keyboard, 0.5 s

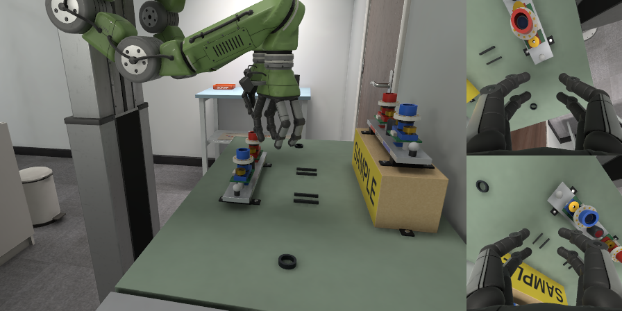R 92 196 686, -1 100 0, -50 -1 87, 45, tips 19 -30 147, 18 31 147, -18 30 147, -18 -30 147. L 88 201 1025, 0 100 0, -79 0 62, 45, tips 19 30 146, 18 -30 146, -18 -31 146, -18 30 146. Base. Camera 366, -1 33 95, 100 2 0

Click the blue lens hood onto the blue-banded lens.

R> d12 s13 x1 L> d2 w8
